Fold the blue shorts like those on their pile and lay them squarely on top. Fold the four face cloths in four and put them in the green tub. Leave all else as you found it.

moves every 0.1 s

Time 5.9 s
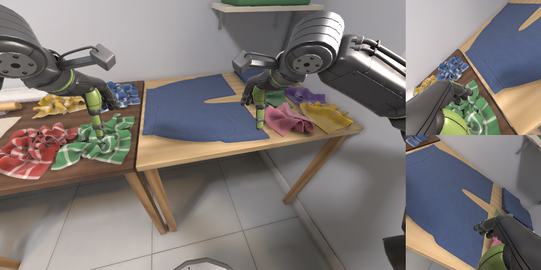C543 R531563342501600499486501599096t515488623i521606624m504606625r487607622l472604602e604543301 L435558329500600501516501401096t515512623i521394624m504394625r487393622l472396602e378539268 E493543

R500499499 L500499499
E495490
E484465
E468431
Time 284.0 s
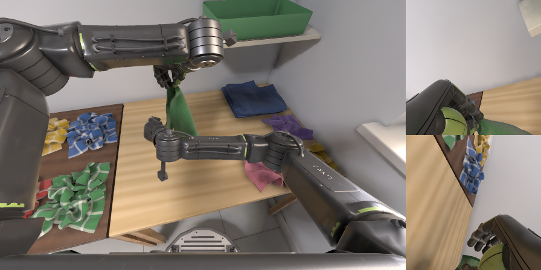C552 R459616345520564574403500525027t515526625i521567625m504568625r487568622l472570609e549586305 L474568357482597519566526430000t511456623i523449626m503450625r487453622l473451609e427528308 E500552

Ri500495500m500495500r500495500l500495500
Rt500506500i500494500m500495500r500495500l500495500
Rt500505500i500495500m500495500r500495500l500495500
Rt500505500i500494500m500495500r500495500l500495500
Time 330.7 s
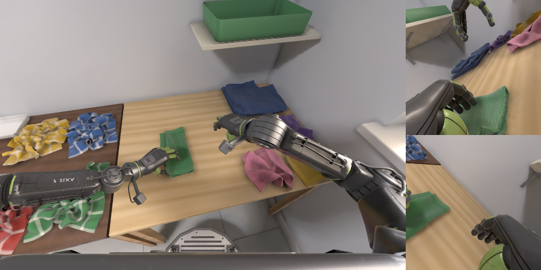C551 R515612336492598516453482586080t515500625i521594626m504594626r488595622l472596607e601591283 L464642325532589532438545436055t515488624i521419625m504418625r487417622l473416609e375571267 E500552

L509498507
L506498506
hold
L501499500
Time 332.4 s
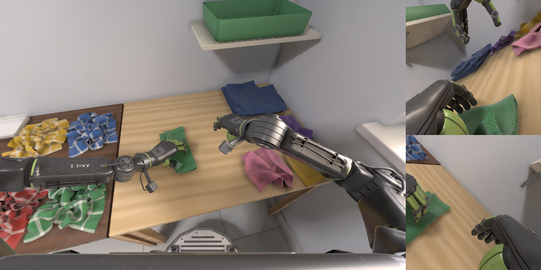C551 R515612336492598516453482586080t515500625i521594626m504594626r488595622l472596607e601591283 L472640333532589532438545436055t515488624i521419625m504418625r487417622l473416609e381570277 E500552

L505499503
hold
L501499500
hold
hold
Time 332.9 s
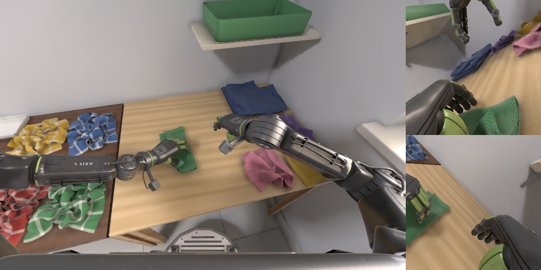C551 R515612336492598516453482586080t515500625i521594626m504594626r488595622l472596607e601591283 L473640334532589532438545436055t515488624i521419625m504418625r487417622l473416609e382570278 E500552

hold
L498499497
L495499494
L492500490
L489500488
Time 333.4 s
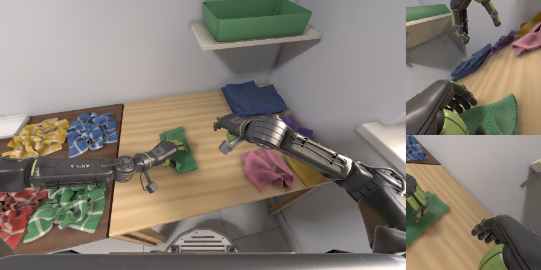C551 R515612336492598516453482586080t515500625i521594626m504594626r488595622l472596607e601591283 L471640332532589532438545436055t515488624i521419625m504418625r487417622l473416609e380570275 E500552

L488500488
L488500488
L488500488
L487499487
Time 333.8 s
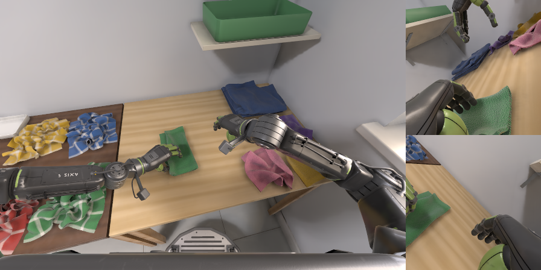C551 R515612336492598516453482586080t515500625i521594626m504594626r488595622l472596607e601591283 L465640327532589532438545436055t515488624i521419625m504418625r487417622l473416609e376570268 E500552

L487499486
L487500487
L487500489
L488499491e494495488
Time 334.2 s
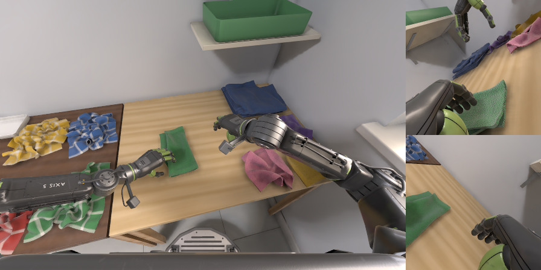C551 R515612336492598516453482586080t515500625i521594626m504594626r488595622l472596607e601591283 L459640321532589532438545436055t515488624i521419625m504418625r487417622l473416609e372569261 E500552

L489498493
L490496496499500501500
R501499499 L491492497498500503500
L492487499498500503500
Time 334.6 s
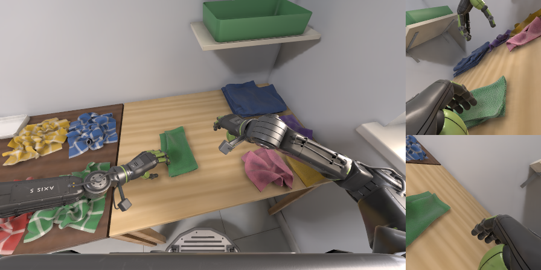C551 R515612336492598516453483586080t515500625i521594626m504594626r488595622l472596607e601591283 L455639319530590531437543435055t515488624i521419625m504418625r487417622l473416609e370565257 E500552

L492483500497500503500
L492482500497500503500
L495484501498501502500
L496488501
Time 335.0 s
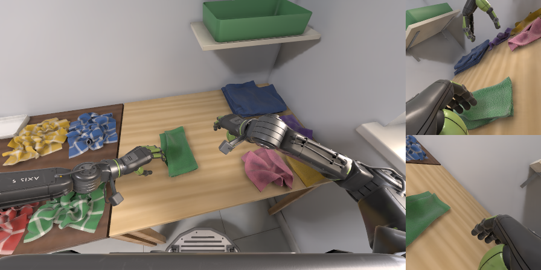C551 R515612336492598516453482586080t515500625i521594626m504594626r488595622l472596607e601591283 L451632319527592528435539434055t515488624i521419625m504418625r487417622l473416609e368558257 E500552

L498493500499500501500
hold
hold
hold
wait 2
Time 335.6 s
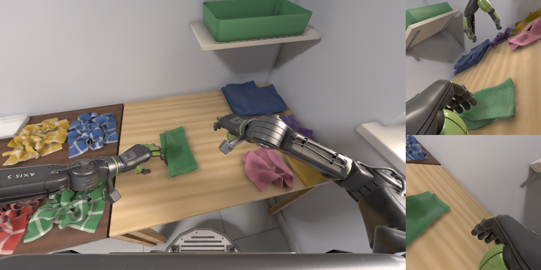C551 R515612336492598516453483586080t515500625i521594626m504594626r488595622l472596607e601591283 L451631320526593527435537434055t515488624i521419625m504418625r487417622l473416609e368556257 E500552

L498496507500502500500t500488500i500512500m500511500r500512500l500512500
L495494515500505501500
L493493524499508502500t500488500i500512500m500512500r500512500l500512500
L491492530499510502500t500490500i500512500m500511500r500512500l500511500
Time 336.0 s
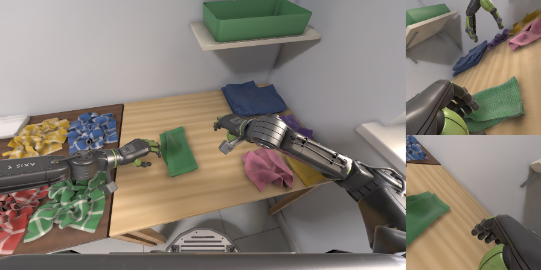C551 R515612336492598516453482586080t515500625i521594626m504594626r488595622l472596607e601591283 L449629326527593524430536438033t515477624i521430625m504429625r487429622l473427609e369553260 E500552

L490493532499511502500t500491500i500504500m500510500r500506500l500505500
L492495531498511502500t500496500i500505500m500505500r500506500l500505500
L493496531498511502500t500497500i500503500m500503500l500503500
L494497531499510502500t500498499i500503500m499500500
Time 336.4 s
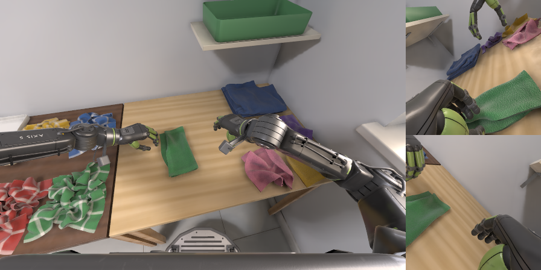C551 R515612336492598516453482586080t515500625i521594626m504594626r488595622l472596607e601591283 L444627340528595517420533450018t515470624i521437625m504437625r487437622l472435609e374550271 E500552

L496500530500509502500t501489497i500507498m500503499
L498503530500508501500t500497499i500502499m500501500
L501506530500507500500t501491497i500505498m500503499
L505510530500506500500t500503501i500498501m500499500
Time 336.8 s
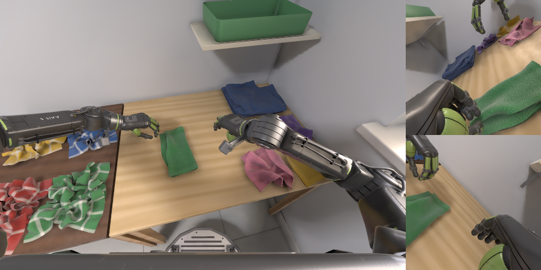C551 R515612336492598516453482586080t515500625i521594626m504594626r488595622l472596607e601591283 L443629353529595512414531461008t515463622i521442624m504439625r487438622l472436609e381553282 E500552

L508513530501506500500t500496500i500502500m500501500
L509514529501506500500t501492498i500504499m500502499
L509513523501505501500t499505502i500497501m500499501
L507509516501503501500
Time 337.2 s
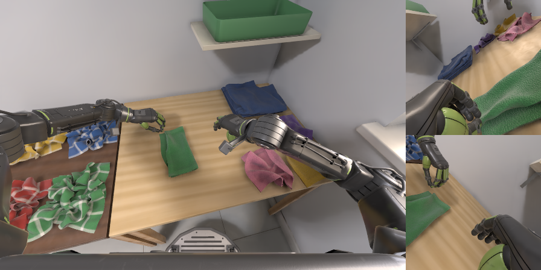C552 R515612336492598515453483586080t515500625i521594626m504594626r488595622l472596607e601591283 L446635365529595510410531469001t516458622i521444624m504441624r487438622l472436609e393561293 E500552

L504504508
L501500501500500500500
hold
L500499499
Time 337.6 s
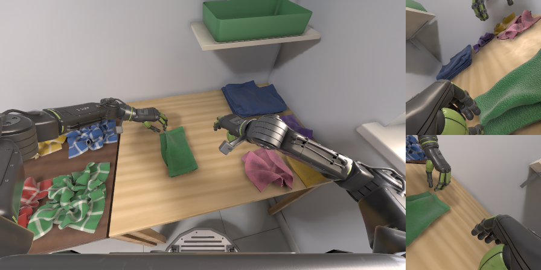C552 R515612336492598516453482586080t515500625i521594626m504594626r488595622l472596607e601591283 L447637367530595510410531470014t514468625i521439625m504439625r487438622l472436609e396562295 E500552

hold
L500498499t501505500i500495500m500495500r500495500l500495500
L496492496500497501500t501513500i500487500m500488500r500488500l500487500
L490486492500494501500m500488500l500489500
L483479486499490502500l500492500
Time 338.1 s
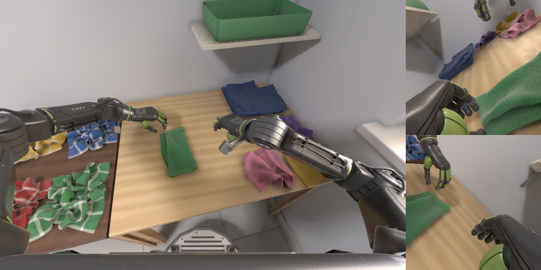C552 R515612335492598515453483586080t515500625i521594626m504594626r488595622l472596607e601591282 L444634366528595511411530466034t515478625i521428626m504429625r487428622l472426609e392559292 E500552

L480473483499487503500
L478472481499486503500
L478473479499486502500
L478475478498487502500
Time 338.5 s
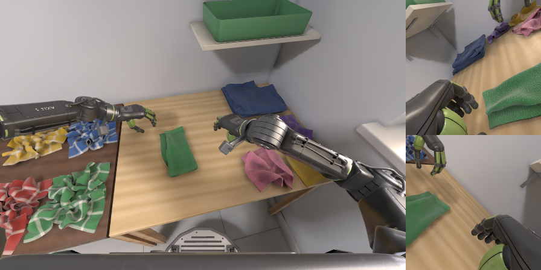C551 R515612336492598516453482586080t515500625i521594626m504594626r488595622l472596607e601591283 L435623358522596515419527448040t515481625i521426626m504426625r487426622l472424609e380547280 E500552

L478476478498488502500e480481468
L478477477499488501500e481485465
L478478475499488501500e483488464
L479478474498487501500e484489460
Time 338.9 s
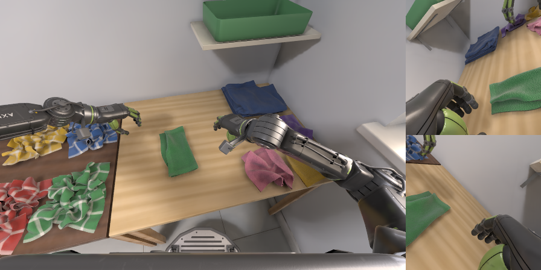C551 R515612336492598515453483586080t515500625i521594626m504594626r488595622l472596607e601591283 L425613348517597517430524433040t515481625i521426626m504426625r487426622l472424609e371539264 E500552

L479478473498487502500e485496457
L479480472498488502500e485512453
L480482473498489501500e487526451
L483486477499490501500
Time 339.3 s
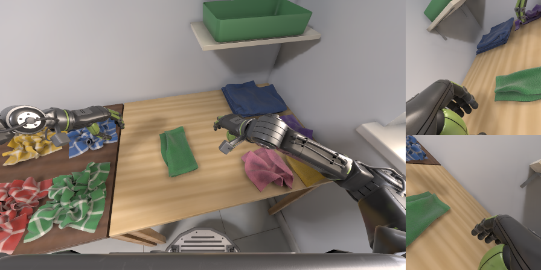C551 R515612336492598516453482586080t515500625i521594626m504594626r488595622l472596607e601591283 L416605336513597518443522421040t515481625i521426626m504426625r487426622l472424609e365544244 E500552

L488490484499492501500
L494494491499496501500
hold
hold
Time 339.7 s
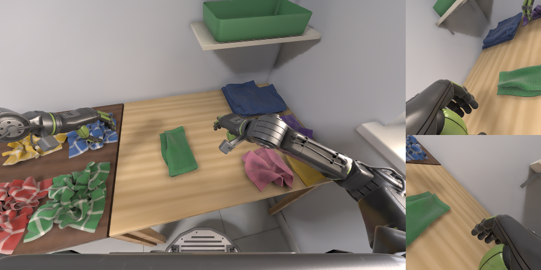C551 R515612336492598516453482586080t515500625i521594626m504594626r488595622l472596607e601591283 L413602332511598518449521417040t515481625i521426626m504426625r487426622l472424609e365550236 E500552

hold
R494500500499501500500
R486502502
R477504504499502499500
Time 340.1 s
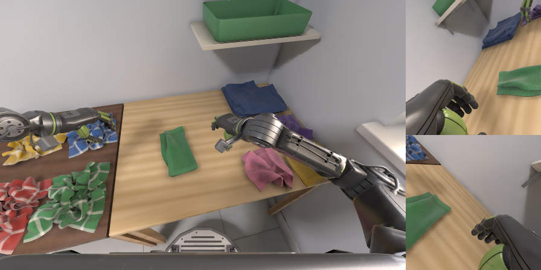C551 R512613337492599515454483587080t515500625i521594626m504594626r488595622l472596607e598592285 L413602332511598518449521417040t515481625i521426626m504426625r487426622l472424609e365550236 E500552

R472506506498502499500
R470507506498502499500
R471509506498503499500
R471510505498503499500
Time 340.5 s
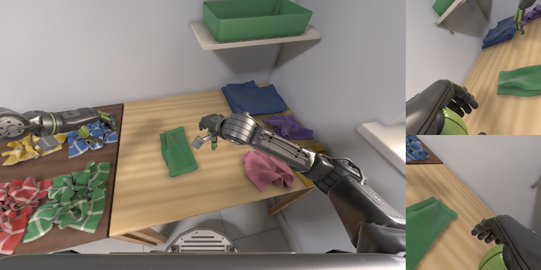C551 R500616339495599511457487589080t515500625i521594626m504594626r488595622l472596607e584596292 L413602332511598518449521417040t515481625i521426626m504426625r487426622l472424609e365550236 E500552

R472510505498502499500e470503512
R473511506498502499500e471501510 L501498499
R473511506498503500500e470502508
R471512506498503500500
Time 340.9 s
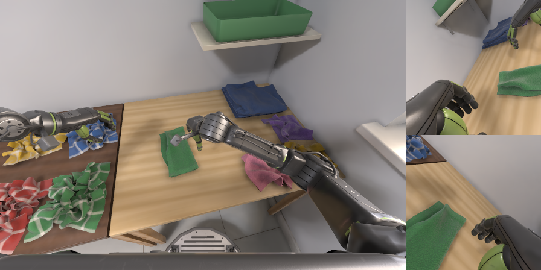C551 R487622342497600508460492591080t515500625i521594626m504594626r488595622l472596607e570598296 L413602332511598518449521417040t515481625i521426626m504426625r487426622l472424609e365550236 E500552

R470514507499502499500
R469515507499502499500
R470516507499502499500
R475518506498502499500
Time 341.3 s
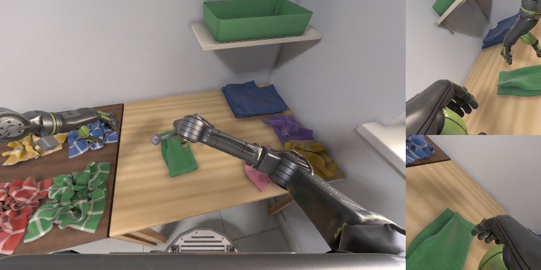C551 R473629345499600505463495593080t515500625i521594626m504594626r488595622l472596607e556598297 L413602332511598518449521417040t515481625i521426626m504426625r487426622l472424609e365550236 E500552

R481520505498502499500
R490523502
R496525500500501500500
R500523500
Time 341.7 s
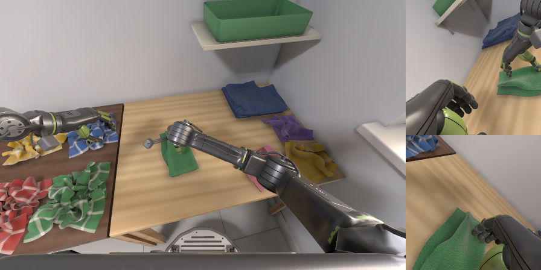C551 R468639346501600503465498594080t515500625i521594626m504594626r488595622l472596607e549600296 L413602332511598518449521417040t515481625i521426626m504426625r487426622l472424609e365550236 E500552

R501517499e499503498
R501509499
hold
hold
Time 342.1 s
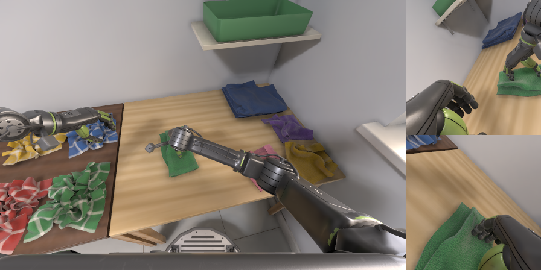C551 R467644346500600503465497594080t515500625i521594626m504594626r488595622l472596607e549601295 L413602332511598518449521417040t515481625i521426626m504426625r487426622l472424609e365550236 E500552

Rt500502500r500495500l500496502
Rt500507500i499497500m500498499
R501500499t500510501i499495501m500497500
R501501499i500495500r500497500l500498501
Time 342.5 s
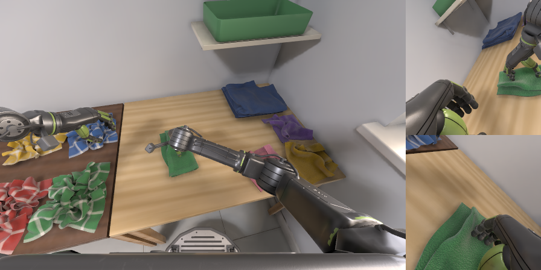C551 R468644346500600503465497594070t515507625i521590626m504592625r488590622l472592608e549601295 L413602332511598518449521417040t515481625i521426626m504426625r487426622l472424609e365550236 E500552

R501502499t500503500i500497500m500497500r500497500l500497501
R501501499t500499500i500500499m500499500
R501501499t500497500r500498500l500498501
Rt500498500m500499500r500498500l500498500
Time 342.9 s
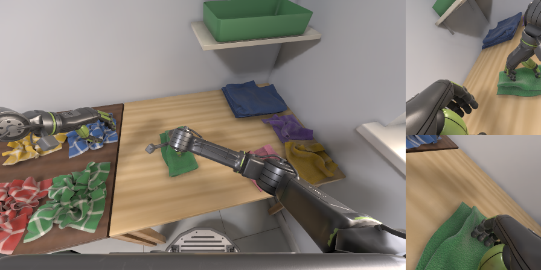C551 R468645346500600503465497594068t515507625i521589625m504591625r488587622l472589609e549602295 L413602332511598518449521417040t515481625i521426626m504426625r487426622l472424609e365550236 E500552

Rt500498499r500498500
Rt500497499
hold
Rt500499500i500499500m500498500r500498500l499501499
R501501499l499502499
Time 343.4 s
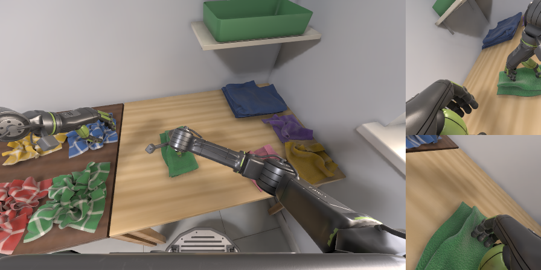C551 R468645346500600503465497594069t515506625i521589625m504590625r488585622l473583611e549602295 L413602332511598518449521417040t515481625i521426626m504426625r487426622l472424609e365550236 E500552

Rl499502498
R501501499l499503498
hold
hold
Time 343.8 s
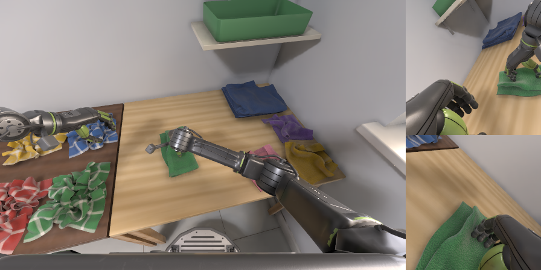C551 R467646346500600503465497594068t515506625i521589625m504589625r488584622l472585609e549602295 L413602332511598518449521417040t515481625i521426626m504426625r487426622l472424609e365550236 E500552

R501502499
R501503499
hold
R502503499
R502504499
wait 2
R502503499t501507500i500497500m500497500
R502502499501500500500t501517499i500491500m500494499
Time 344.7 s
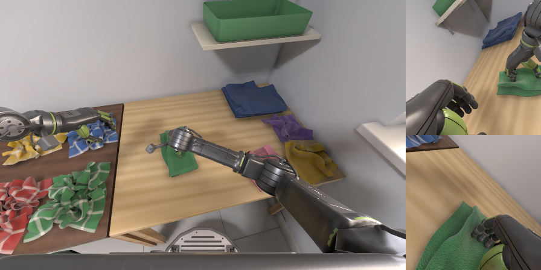C551 R467646346500600503465498594067t515506625i521587625m504588625r488584622l472585609e549602295 L413602332511598518449521417040t515481625i521426626m504426625r487426622l472424609e365550236 E500552

Rt502529497i500485500m500491499r500499500
R501502499t502532495i500483499m500490499r500497500l500497500
Rt502527493i500483497m500488499r500492500l500492500
Rt502519494i500484497m500487499r500488500l500488500
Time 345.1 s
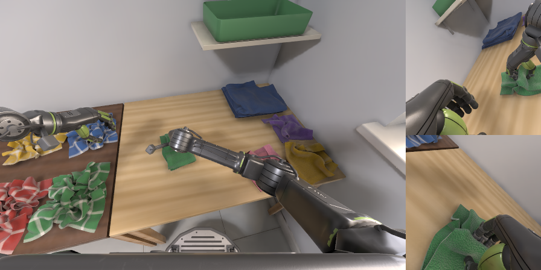C551 R467646346500600504465497594018t516539619i521570624m504575624r488579622l472580609e549602294 L413602332511598518449521417040t515481625i521426626m504426625r487426622l472424609e365550236 E500552

Rt501512496i500486497m500488499r500487500l500488500
Rt501509497i500488498m500491499r500490500l500491500
Rt501510496i500489497m500492499r500492500l500493500
Rt501511496i500488497m500493499r500494500l500494500
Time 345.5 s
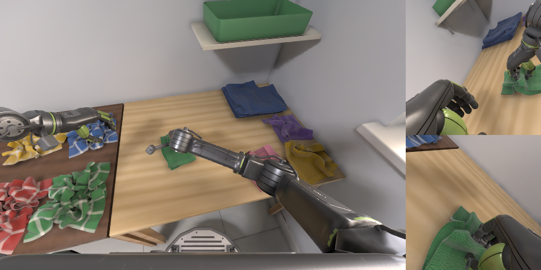C551 R467646346500600504465497594008t517542619i521564624m504565623r488566622l472568609e549602294 L413602332511598518449521417040t515481625i521426626m504426625r487426622l472424609e365550236 E500552

Rt501512495m500494499
Rt501513495i499488497m500494499r500497500l500497500
Rt501514495i499487497m500493499r500497500l500497500
hold
Rt501515494i500486496m500493498r500497500l500497500
R502501499t501517493i500485495m501492498r500496500l501497500
hold
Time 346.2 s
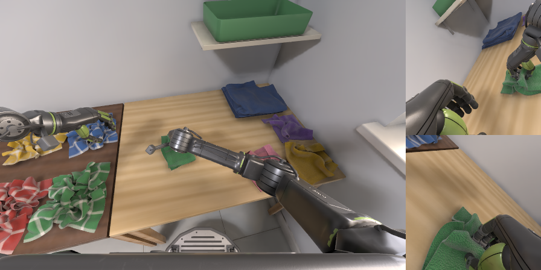C551 R467646346500600504465496594007t517542621i521563625m504563624r488561622l472561609e549602294 L413602332511598518449521417040t515481625i521426626m504426625r487426622l472424609e365550236 E500552

Ri499485495
Ri499484495m500492497l500499500
Rr500498499
Rt501518492r500497499l500499500
Rm500491497l500499500
Ri500484494
Rl500499500
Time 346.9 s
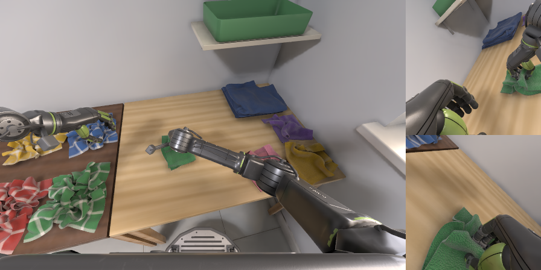C551 R467646346500600504465496594006t517541621i521563625m504562625r488558622l473558609e549602294 L413602332511598518449521417040t515481625i521426626m504426625r487426622l472424609e365550236 E500552

Rt501519492i499483494
hold
hold
Rm501491497r500498500l500499500
hold
hold
Rr500498499
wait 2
R502498499
R502493499
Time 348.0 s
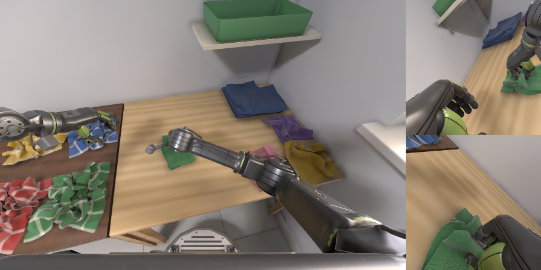C551 R467645346500600504465497594006t517542621i520563625m504561625r487557622l472557609e549602294 L413602332511598518449521417040t515481625i521426626m504426625r487426622l472424609e365550236 E500552

R502487499
R501482499t501520491i500482494
R501480499r500498500
R501480499
